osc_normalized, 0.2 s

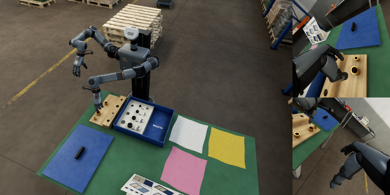R 429 -331 1059, 0 0 -100, 100 0 0, 96, tips 17 -13 122, 29 106 123, 6 107 125, -18 107 121. L 650 -38 952, -1 1 -100, -76 -65 0, 27, tips 16 -16 123, 26 -76 125, 6 -44 75, -13 -40 66. Base. Camera 1229 587 1985, -61 -23 -76, -38 92 3

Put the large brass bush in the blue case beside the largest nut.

[0.000, 0.000, 0.000, 0.000, 0.000, 0.000, -1.00, 0.000, 0.000, 0.000, 0.000, 0.000, 0.000, 0.000, 0.000, 0.000, 0.000, 0.000, 0.000, 0.014, -0.047, -0.115, -0.008, 0.003, -0.005, 0.42, 0.000, 0.000, 0.000, 0.000, 0.000, 0.000, 0.000, 0.000, 0.000, 0.000, 0.000, 0.000, 0.000, 0.000, 0.000]
